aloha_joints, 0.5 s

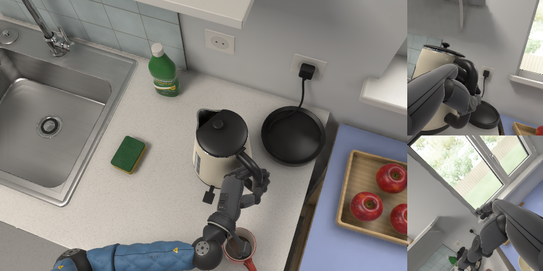R joints 68 35 -29 122 -107 60 -79, 439 -36 565, -10 98 -16, 99 10 -1, 96, tips 17 -13 122, 29 106 123, 6 107 125, -18 107 121. L joints 4 31 -14 108 -47 -60 127, 549 417 166, 90 8 -43, -13 -89 -43, 0, tips 19 -41 120, 24 -56 122, 6 -53 121, -13 -57 121. Torso joints 505. Camera 348 194 1114, 12 38 -92, 91 -41 -5
[0.066, 0.533, -0.241, 1.893, -0.820, -1.050, 2.209, 0.00, 0.019, -0.041, 0.120, 0.024, -0.056, 0.122, 0.006, -0.053, 0.121, -0.013, -0.057, 0.121, 1.184, 0.617, -0.512, 2.135, -1.862, 1.040, -1.380, 1.00, 0.017, -0.013, 0.122, 0.029, 0.106, 0.123, 0.006, 0.107, 0.125, -0.018, 0.107, 0.121, 0.505]

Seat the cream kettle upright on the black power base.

[0.214, 0.648, -0.290, 1.709, -0.617, -0.737, 2.169, 0.00, 0.014, -0.065, 0.108, 0.023, -0.046, 0.118, 0.006, -0.053, 0.120, -0.014, -0.057, 0.121, 1.183, 0.619, -0.510, 2.138, -1.861, 1.039, -1.379, 1.00, 0.017, -0.013, 0.122, 0.029, 0.106, 0.124, 0.006, 0.107, 0.125, -0.018, 0.107, 0.121, 0.505]
